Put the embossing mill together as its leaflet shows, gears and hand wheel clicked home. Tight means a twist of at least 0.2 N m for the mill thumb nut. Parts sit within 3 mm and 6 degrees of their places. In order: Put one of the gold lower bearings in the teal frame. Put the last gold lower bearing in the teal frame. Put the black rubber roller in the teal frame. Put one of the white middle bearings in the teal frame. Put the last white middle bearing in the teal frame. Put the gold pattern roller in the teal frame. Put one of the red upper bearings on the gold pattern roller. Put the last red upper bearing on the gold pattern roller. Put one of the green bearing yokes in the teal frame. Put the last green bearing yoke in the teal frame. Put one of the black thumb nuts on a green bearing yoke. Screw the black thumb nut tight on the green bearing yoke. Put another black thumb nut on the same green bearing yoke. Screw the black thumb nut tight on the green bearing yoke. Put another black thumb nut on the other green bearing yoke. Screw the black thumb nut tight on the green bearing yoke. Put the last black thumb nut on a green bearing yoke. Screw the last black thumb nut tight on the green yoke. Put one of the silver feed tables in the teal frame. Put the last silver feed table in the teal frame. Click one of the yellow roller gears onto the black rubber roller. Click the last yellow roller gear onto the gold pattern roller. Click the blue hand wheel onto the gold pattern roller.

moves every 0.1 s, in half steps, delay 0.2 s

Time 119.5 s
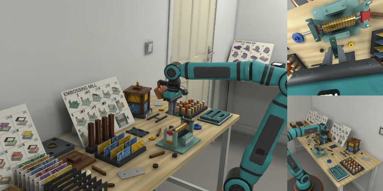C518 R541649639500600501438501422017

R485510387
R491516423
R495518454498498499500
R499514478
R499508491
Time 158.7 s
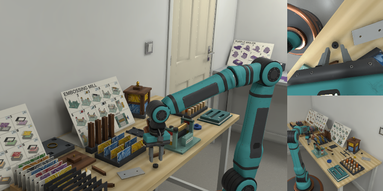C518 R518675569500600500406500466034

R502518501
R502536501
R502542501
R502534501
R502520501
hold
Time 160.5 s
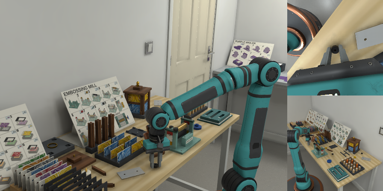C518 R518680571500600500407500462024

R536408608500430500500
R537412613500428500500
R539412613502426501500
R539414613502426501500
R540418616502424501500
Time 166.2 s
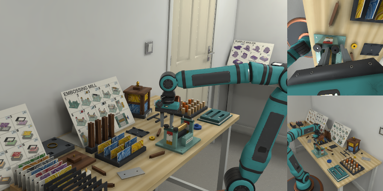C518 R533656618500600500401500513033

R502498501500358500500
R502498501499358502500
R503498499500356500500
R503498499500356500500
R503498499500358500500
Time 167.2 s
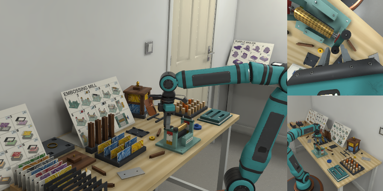C518 R533655618500600501535501406033

R503498499500358500500
R502498501500358500500
R503498499500356500500
R502498501500356500500
R503498499500356500500
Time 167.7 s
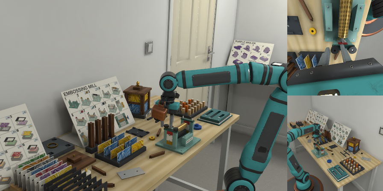C518 R533655618500600500598500481033

R500498500500358500500
R501498498500358500500
R500498500501366498500
R503498499501402498500
hold
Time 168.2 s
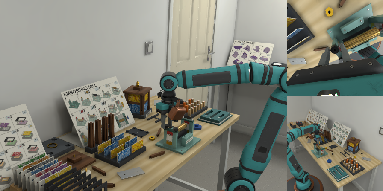C518 R533655618499600500567500574033

R503498499500480500500
R502498501500494500467
hold
hold
hold
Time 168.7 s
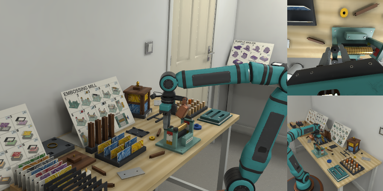C518 R533655618500600500538500592024

R502498501500502500500
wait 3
R502500501500546500500
R502500501500592500500
R502500501500626500500
R502500501500638500500
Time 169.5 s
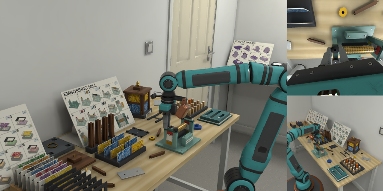C518 R533655618500600500564500577024

R502500501500642500500
R502500501500644500500
R504500501500644500500
R504500501500644500500
R504500501500644500500
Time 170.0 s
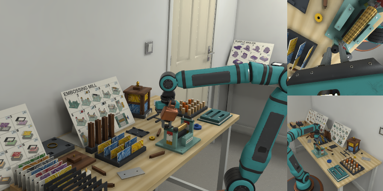C518 R533655617500600500599500487024

R504500501500644500500
R504500501500644500500
R504500501501644498500
R504500501501644498500
R504500501500644500500
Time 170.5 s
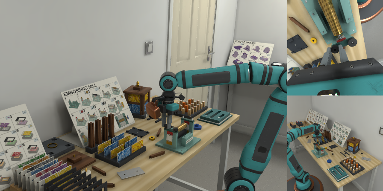C518 R532656618500600500550500413024

R504500499500644500500
R504500499500644500500
R504500499500644500500
R504500499500644500500
R504500499500644500500
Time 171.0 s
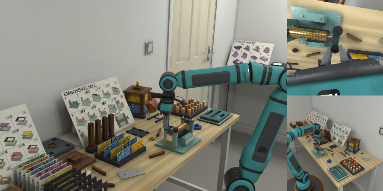C518 R533656618500600500444500417024

R504500499500644500500
R504500499500644500500
R504500499500644500500
R504500499500644500500
R503500499500644500500
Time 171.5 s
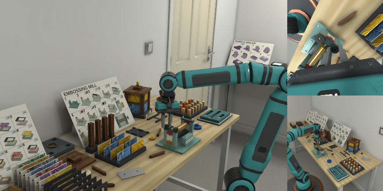C518 R533656618500600500400500495023

R503500499500644500500
R503500499500644500500
R503500499500642500500
R503500499500636500500
R503500499500602500500
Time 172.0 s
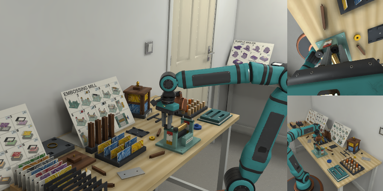C518 R533656618500600500444500583023

R503498499500564500510
hold
hold
hold
hold
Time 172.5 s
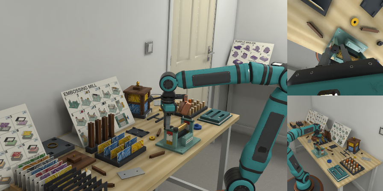C518 R533656618500600500488500599033

hold
R500498500500454500500
R500498500500410500500
R502500501500374500500
R503498499500362500500
R503498499500358500500
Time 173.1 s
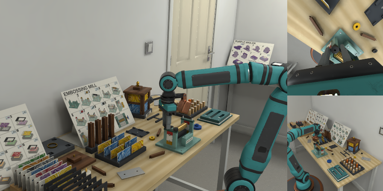C518 R533656618500600500451500587033

R503498499500356500500
R503498499500356500500
R503498499500356500500
R503498499500358500500
R502498501500358500500
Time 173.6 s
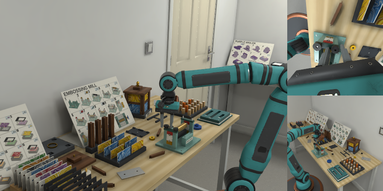C518 R533656618500600500400500493033

R502498501499358502500
R500498500499356502500
R503498499500356500500
R503498499500358500500
R503498499500358500500
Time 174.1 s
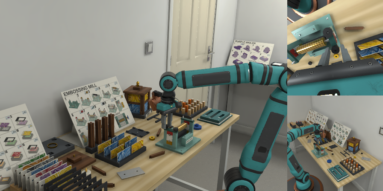C518 R533656618500600500446500416033

R502498501500358500500
R500498500500356500500
R500498500498356499500
R503498499498358499500
R503498499498358499500
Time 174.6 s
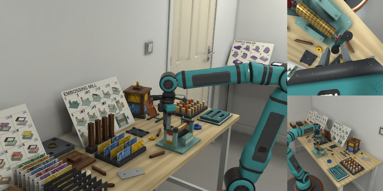C518 R533656618500600500553500415033

R503498499500358500500
R502498501500356500500
R502498501500356500500
R502498501500356500500
R501498498500358500500
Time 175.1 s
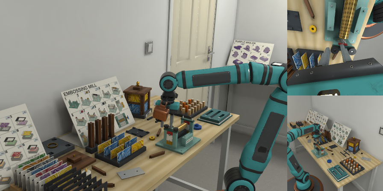C518 R533656618500600500600500491033

R501498498500358500500
R501498498500358500500
R502498501500364500500
R502498501501402498500
hold
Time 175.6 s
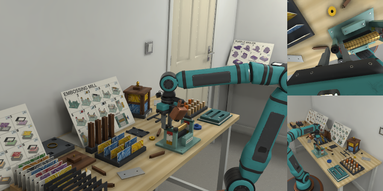C518 R533656618499600500553500585033

hold
R503498499500496500466
hold
hold
hold
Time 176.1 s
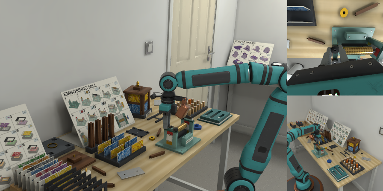C518 R533656618500600500540500592023

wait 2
R502498501500544500500
R502498501500590500500
R502498501500626500500
R502498501500638500500
R502498501500642500500
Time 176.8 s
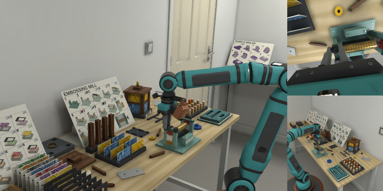C518 R533656618500600500571500570023

R502498501500642500500
R504498501500644500500
R504500501502644501500
R504498501502644501500
R504498501502644501500
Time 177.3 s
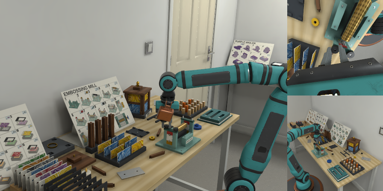C518 R533656618500600500597500477023

R504498501500644500500
R504498501500642500500
R504500501500642500500
R504500499500642500500
R504498499500644500500
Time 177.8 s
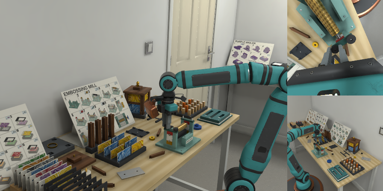C518 R533656618500600500522500402023

R504498499500644500500
R504498499500644500500
R504498499500644500500
R504498499500644500500
R504498499500644500500
